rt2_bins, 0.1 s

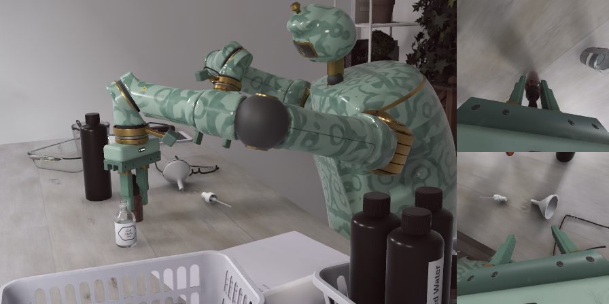R 450 -47 97, 32 38 -87, 76 -65 0, 74. L 624 208 41, 1 0 -100, 65 76 1, 29. Camera 559 1380 415, -10 -97 -24, -99 11 -3

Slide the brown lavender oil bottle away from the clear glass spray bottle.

0 128 128 128 128 128 128 84 128 128 128 128 128 128 212
